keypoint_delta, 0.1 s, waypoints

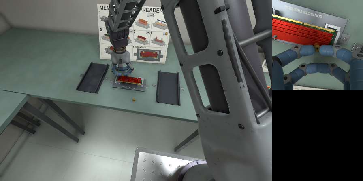R -75 507 487, 0 100 0, -100 -1 -10, 7, tips 19 -12 131, 18 11 131, -18 5 129, -18 -5 129. Camera 546, 0 81 59, 100 0 0

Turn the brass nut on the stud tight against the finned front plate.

R510501498491500488510500512t500515490i500476484m500482486r500519486
